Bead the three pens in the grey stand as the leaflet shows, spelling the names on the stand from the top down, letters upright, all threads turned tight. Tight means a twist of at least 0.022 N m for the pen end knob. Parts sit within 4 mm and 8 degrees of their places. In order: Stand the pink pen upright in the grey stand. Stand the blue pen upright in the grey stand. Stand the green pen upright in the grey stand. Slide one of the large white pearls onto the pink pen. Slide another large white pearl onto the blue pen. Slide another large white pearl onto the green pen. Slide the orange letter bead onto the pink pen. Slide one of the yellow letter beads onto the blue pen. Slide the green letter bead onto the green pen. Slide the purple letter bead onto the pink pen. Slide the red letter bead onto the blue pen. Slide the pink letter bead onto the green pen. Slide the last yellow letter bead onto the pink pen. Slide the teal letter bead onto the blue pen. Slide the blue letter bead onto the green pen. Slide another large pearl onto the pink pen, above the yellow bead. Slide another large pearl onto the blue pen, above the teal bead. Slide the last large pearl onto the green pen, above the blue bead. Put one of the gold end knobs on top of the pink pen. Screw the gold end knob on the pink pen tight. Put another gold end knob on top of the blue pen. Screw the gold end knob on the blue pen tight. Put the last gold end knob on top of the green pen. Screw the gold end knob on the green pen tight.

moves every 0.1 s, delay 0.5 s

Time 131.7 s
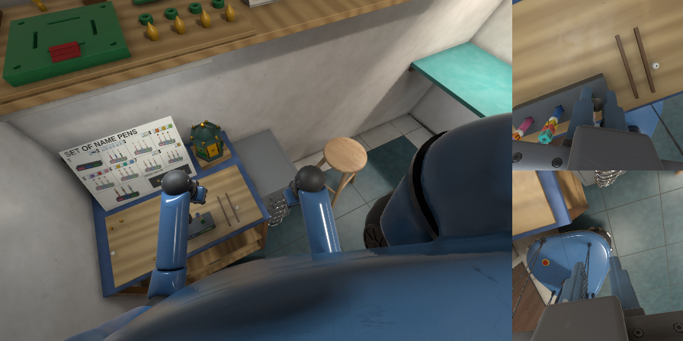C560 R534684322496600509594500535028e551649241 L446689326502598518599500489015e445651238

L477501483
L486500490
L494500495
L498500498500500500500
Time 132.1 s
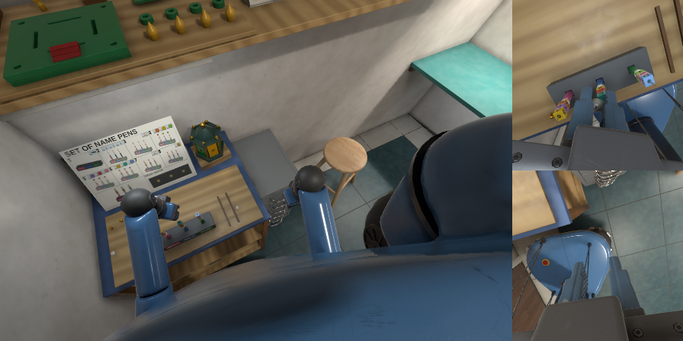C560 R534684322497600509594500535028e551649241 L426686311502598518599500488015e446652227

hold
hold
L499504501
L499507501
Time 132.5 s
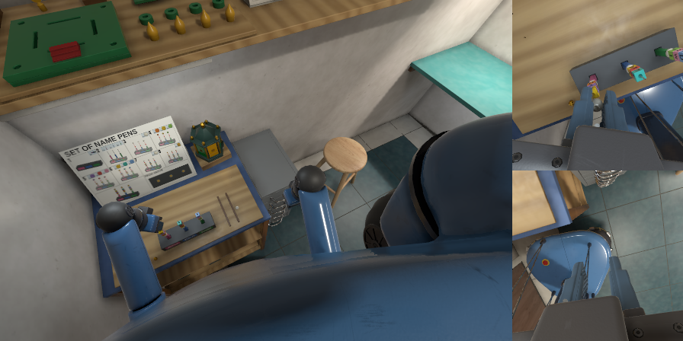C560 R534684322497600509594500535028e551649241 L416686303502598518599500487015e447652223

L499508500
L500508499
L500508500
L500508500
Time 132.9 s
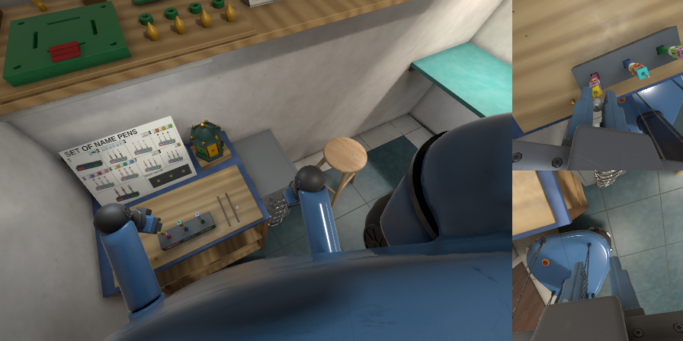C560 R534684322497600509594500535028e551649241 L415686302502598518599500487015e447652223

L500509500
L500509500
L501505499
hold
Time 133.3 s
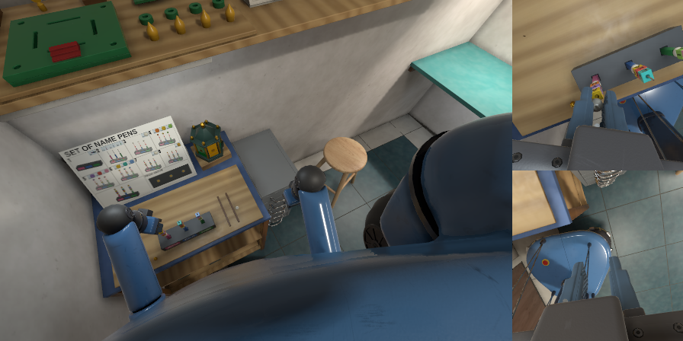C560 R534684322497600509594500535028e551649241 L415690302502598518599500488015e448651222

L500500500
hold
L500500501500500500514
L500499500
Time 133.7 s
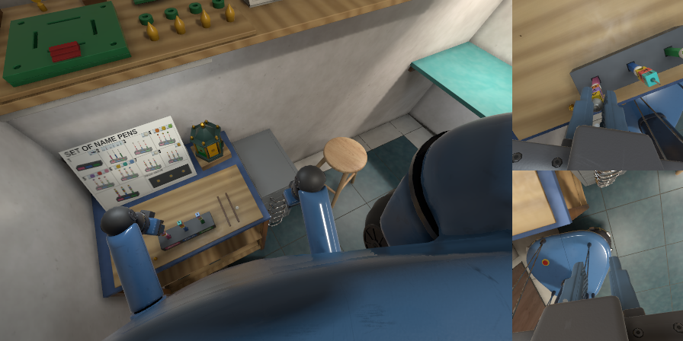C560 R534684322497600509594500535028e551649241 L415694302502598518599500487015e448651222

L500499500
hold
hold
hold
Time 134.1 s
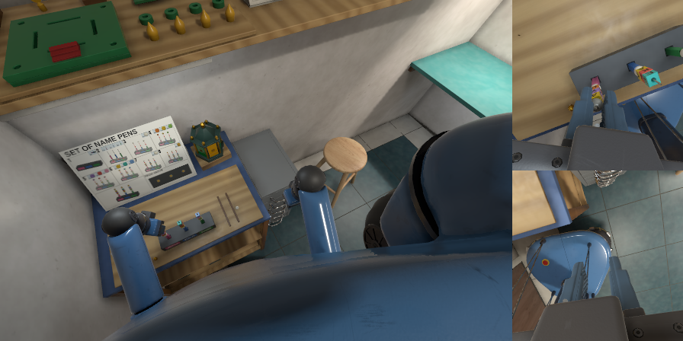C560 R534684322497600509594500535028e551649241 L415694302502598518599500487015e448651221

L499490500
L496481499500498500500
L483480495499486500500
L469486491498474500500
L459495490498467500500
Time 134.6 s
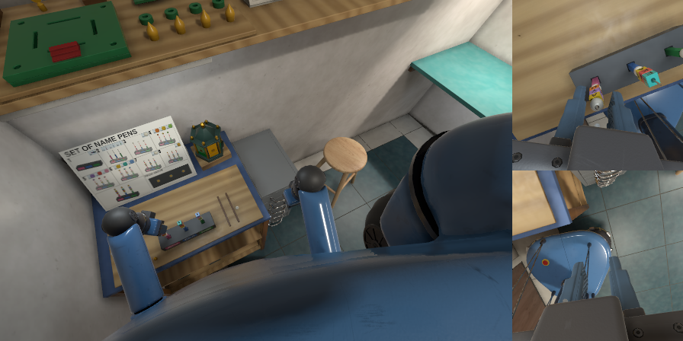C560 R534684322497600509594500535028e551649241 L415694302502598518599500487029e448651222

L455505489498464500500
L455515488498463499500
L455524487498463499500
L455532487498463499500
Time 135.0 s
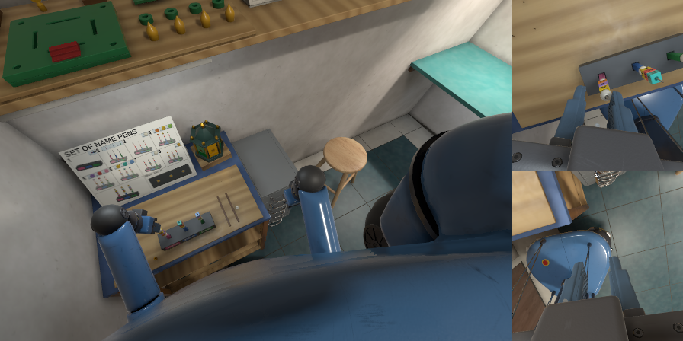C560 R534684322497600509594500535028e551649241 L410687301500599517600500502029e447652223

L455537487498462500500
L455539487499462500500
L456539487499463499500
L461537489499467499500
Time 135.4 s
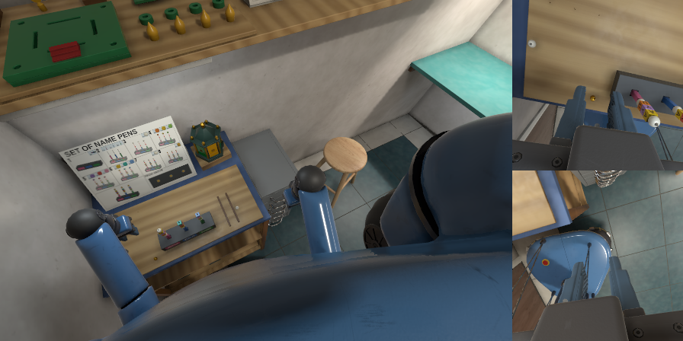C560 R534684322497600509594500535028e551649241 L390691296493599512585499553029e444652228

L467533491499472499500
L479526494500482500500
L491519497500492500500
L498510499
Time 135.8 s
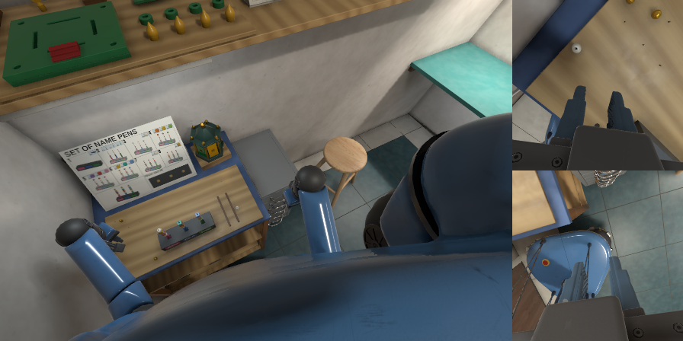C560 R534684322496600509594500535028e551649241 L370707290490599505542500591029e437651234

L500503500
L501500500500500501500
L501500500
hold
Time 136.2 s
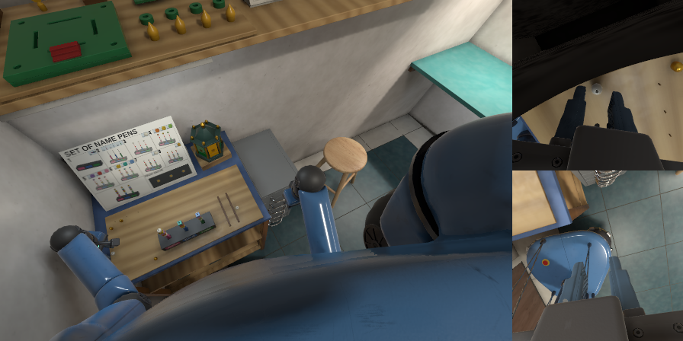C560 R535684322497600509594500535028e552649241 L359720287491600500508500600029e428649240

L500501500
L500507500
L500513501
L500513501
